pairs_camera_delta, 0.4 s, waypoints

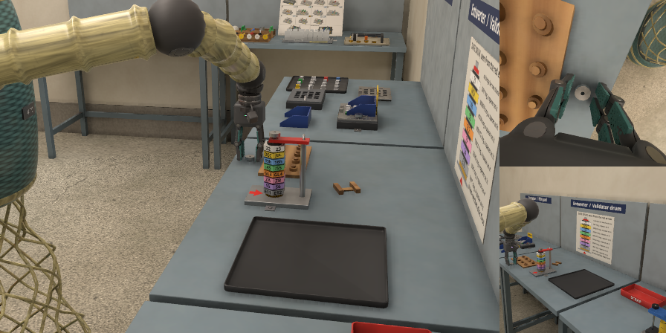R 0 -40 1677, 0 93 36, -98 -7 18, 40. Base. Camera 591, -1 -93 -36

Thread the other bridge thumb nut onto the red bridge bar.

position x=+0 y=+3 z=+1 rotation rx=+0.0 ry=+0.0 rz=-0.1 | base forward=+0 left=+0 turn_left=+0.0
